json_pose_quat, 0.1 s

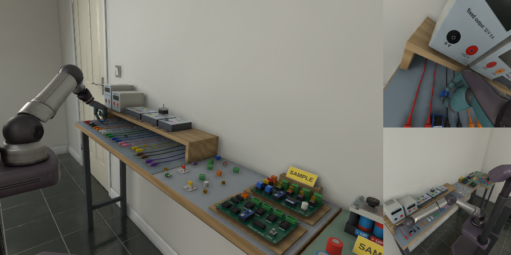R 515 498 22, 5 -3 -100, 94 -33 5, 1, tips 15 36 124, 16 60 125, 7 44 65, -9 41 57, -21 41 52. Base. Camera -25 -961 375, 65 72 -24, 75 -66 6
{"arm": {"position": [0.515, 0.498, 0.022], "rotation": [0.024, 0.816, 0.578, 0.011], "gripper": 0.001, "thumb": [0.015, 0.036, 0.124], "index": [0.016, 0.060, 0.125], "middle": [0.007, 0.044, 0.065], "ring": [-0.009, 0.041, 0.057], "little": [-0.021, 0.041, 0.052]}, "base": [0.000, 0.000, 0.000]}

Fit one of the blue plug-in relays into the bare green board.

{"arm": {"position": [0.515, 0.463, 0.039], "rotation": [0.024, 0.818, 0.574, 0.010], "gripper": 0.000, "thumb": [0.018, 0.063, 0.110], "index": [0.021, 0.031, 0.111], "middle": [0.007, 0.045, 0.063], "ring": [-0.010, 0.042, 0.056], "little": [-0.021, 0.041, 0.051]}}
